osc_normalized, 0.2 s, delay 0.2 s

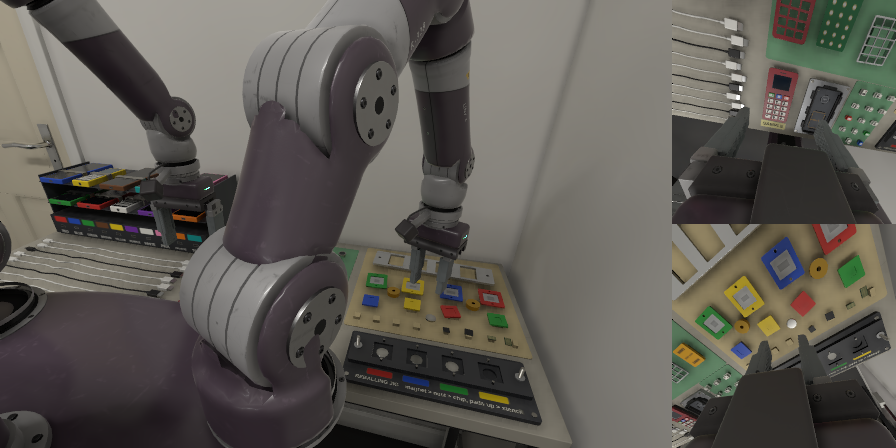R 387 -351 86, -1 0 -100, -45 -89 0, 40. L 332 92 143, 0 0 -100, 0 -100 0, 94. Base. Camera -127 -286 438, 88 19 -44, 22 -98 1

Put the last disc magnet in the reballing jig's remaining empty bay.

[0.021, 0.004, -0.001, -0.012, -0.005, 0.185, 0.15, 0.000, 0.000, 0.000, 0.000, 0.000, 0.000, -1.00, 0.000, 0.000, 0.000]
